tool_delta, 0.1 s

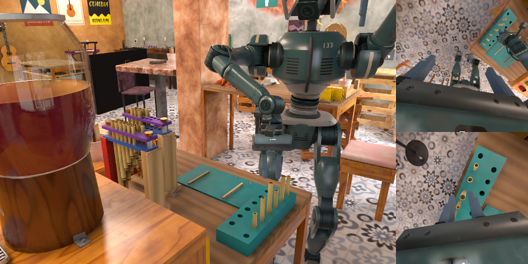R 212 431 803, -2 95 -32, -100 0 6, 28. L 494 3 822, 0 100 0, -96 0 29, 110. Base. Camera 615, -1 34 94, 100 2 0

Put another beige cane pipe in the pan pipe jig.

R499499504500500500501 L500500500
